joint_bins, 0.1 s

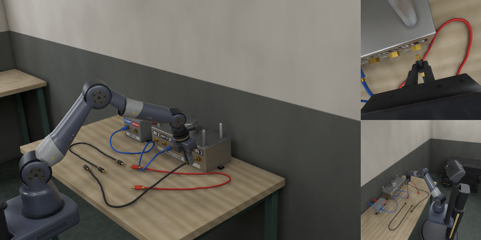R joints 28 51 61 7 55 -25, 617 -273 69, 26 -3 -97, -12 -99 -1, 17. Torso joints 448. Base. Camera -652 -1456 938, 67 65 -36, 68 -74 -6

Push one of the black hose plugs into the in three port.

128 131 125 128 129 128 1 128 128 128 128
